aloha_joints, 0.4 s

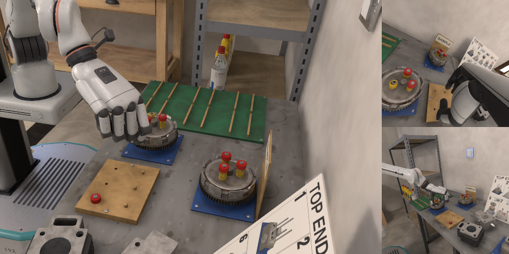R joints 46 15 95 12 39 -44, 564 -431 904, 4 -3 -100, 89 -45 5, 18, tips 24 39 154, 24 94 156, 9 62 106, -14 57 94, -30 55 85. Torso joints 335. Camera 804 -1034 1374, -11 82 -56, 98 17 5
[0.809, 0.255, 1.656, 0.208, 0.689, -0.774, 0.13, 0.024, 0.039, 0.154, 0.024, 0.094, 0.156, 0.009, 0.062, 0.106, -0.014, 0.057, 0.094, -0.030, 0.055, 0.085, 0.335]

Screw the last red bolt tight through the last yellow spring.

[0.951, 0.444, 1.429, 0.387, 0.983, -1.389, 0.13, 0.024, 0.039, 0.154, 0.024, 0.094, 0.156, 0.009, 0.062, 0.105, -0.014, 0.058, 0.093, -0.030, 0.055, 0.084, 0.335]
